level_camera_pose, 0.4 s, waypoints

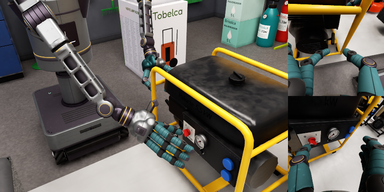R 110 727 766, 87 47 -17, -3 -30 -95, 202, tips 0 -119 232, 37 117 235, 0 117 235, -37 117 235. L 52 760 1281, 18 56 -81, -95 -10 -29, 50, tips 0 42 232, 37 -164 206, 0 -37 235, -37 -164 207. Camera 1195, -3 53 85, 100 6 0
R527682442587547483497470405202t500500500i500500500m500500500r500500500 L513690570518556419405490471050t500500500i500500500m500500500r500500500

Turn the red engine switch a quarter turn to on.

R530682442587546482496470405202 L513690570518556419405490471041t500495499i500503503m500507499r500503502
